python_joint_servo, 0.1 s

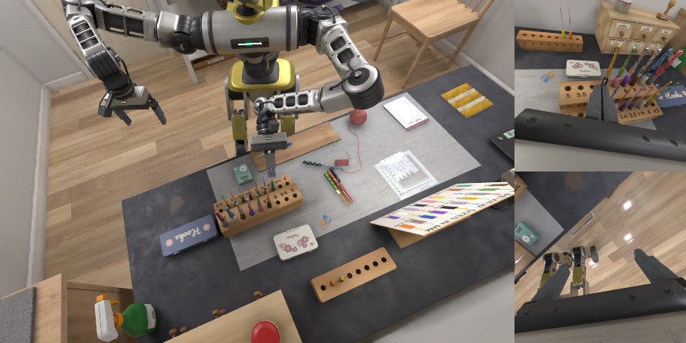R joints -7 112 19 123 -66 87 -143, 323 -336 254, 0 0 -100, 0 -100 0, 110. L joints 96 18 -119 125 23 -98 124, 458 68 151, 88 10 -46, 11 -99 0, 1. Torso joints 351. Base. Camera 822 113 835, -47 -12 -87, -6 99 -10
right.servo_j([-0.123, 1.950, 0.328, 2.148, -1.151, 1.522, -2.488])
right.gripper.move(0.110)
left.servo_j([1.673, 0.320, -2.080, 2.190, 0.410, -1.708, 2.166])
left.gripper.move(0.001)
torso.move(0.351)
base.move(0.000, 0.000, 0.000)

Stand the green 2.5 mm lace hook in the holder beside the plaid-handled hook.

left.servo_j([1.631, 0.307, -2.107, 2.165, 0.366, -1.706, 2.184])
left.gripper.move(0.000)
